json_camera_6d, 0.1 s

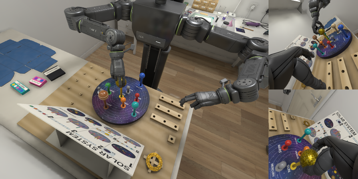R -65 -42 634, -6 62 79, 16 78 -60, 46, tips 13 8 104, 20 67 105, 5 67 105, -8 36 47, -18 35 43. L 249 68 572, -38 57 73, 92 24 30, 74, tips 13 4 104, 20 -82 105, 5 -83 105, -9 -34 56, -18 -33 49. Base. Camera 1488, 6 -61 -79
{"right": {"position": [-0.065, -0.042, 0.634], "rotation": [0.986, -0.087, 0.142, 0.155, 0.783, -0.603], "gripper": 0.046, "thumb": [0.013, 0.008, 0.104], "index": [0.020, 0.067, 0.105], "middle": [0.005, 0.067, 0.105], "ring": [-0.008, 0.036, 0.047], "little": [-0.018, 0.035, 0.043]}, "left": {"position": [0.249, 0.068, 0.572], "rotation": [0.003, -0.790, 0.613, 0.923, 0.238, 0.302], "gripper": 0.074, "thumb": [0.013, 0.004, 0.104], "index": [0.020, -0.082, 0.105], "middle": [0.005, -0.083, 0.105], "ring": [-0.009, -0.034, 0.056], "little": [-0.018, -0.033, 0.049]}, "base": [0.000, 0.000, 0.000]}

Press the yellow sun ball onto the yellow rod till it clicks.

{"right": {"position": [-0.065, -0.040, 0.636], "rotation": [0.986, -0.087, 0.142, 0.155, 0.784, -0.601], "gripper": 0.031, "thumb": [0.014, 0.022, 0.103], "index": [0.019, 0.061, 0.105], "middle": [0.005, 0.060, 0.104], "ring": [-0.008, 0.035, 0.048], "little": [-0.018, 0.034, 0.043]}, "left": {"position": [0.246, 0.070, 0.566], "rotation": [-0.032, -0.794, 0.607, 0.925, 0.207, 0.318], "gripper": 0.074, "thumb": [0.013, 0.004, 0.104], "index": [0.020, -0.083, 0.106], "middle": [0.005, -0.084, 0.105], "ring": [-0.009, -0.034, 0.055], "little": [-0.018, -0.033, 0.049]}, "base": [0.000, 0.000, 0.000]}
